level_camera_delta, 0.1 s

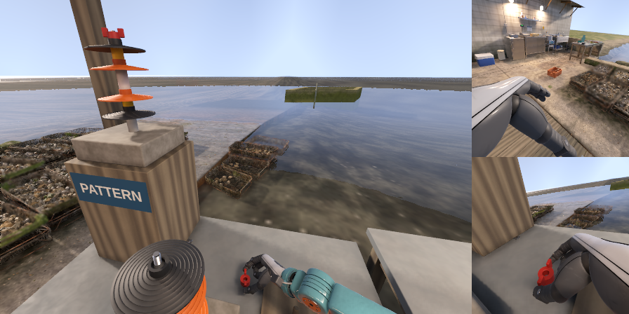R 33 573 406, -75 66 3, 4 0 100, 33, tips 15 14 124, 15 79 125, 7 44 70. L -485 188 66, -54 70 46, 65 0 76, 96, tips 15 12 123, 21 -106 124, 4 -106 125. Base. Head -16 23. Camera 605, 0 39 92, 100 0 0

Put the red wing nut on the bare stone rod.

R499459477499496500485t500504499i500496500m500500498 L500500500 E501500
